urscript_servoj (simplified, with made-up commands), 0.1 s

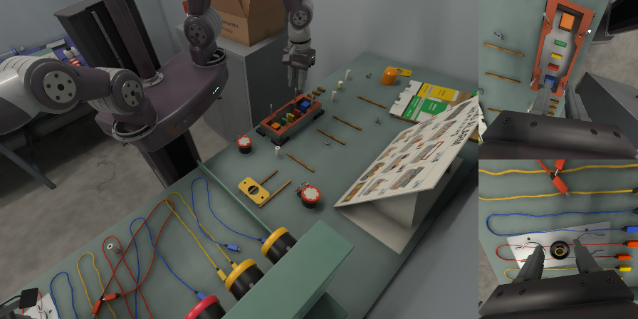R joints 80 52 19 66 0 43 21, 143 -678 51, 0 1 -100, 98 -21 0, 57. L joints 14 11 29 114 0 26 62, 360 262 141, 0 0 -100, -97 23 0, 29. Torso joints 763. Base. Camera 605 -452 618, -41 51 -75, 86 49 -13
right: servoj([1.4046, 0.9119, 0.3316, 1.1538, 0.0031, 0.7517, 0.3709])
right: rq_move(101)
left: servoj([0.2470, 0.1917, 0.5053, 1.9874, 0.0083, 0.4585, 1.0838])
left: rq_move(176)
set_torso([0.763])
set_base([0.000, 0.000, 0.0000])

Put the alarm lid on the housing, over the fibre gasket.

right: servoj([1.4186, 0.9629, 0.3013, 1.0918, -0.0045, 0.7833, 0.3793])
left: servoj([0.2479, 0.1927, 0.5055, 1.9866, 0.0071, 0.4580, 1.0841])
set_base([0.000, 0.000, -0.0001])
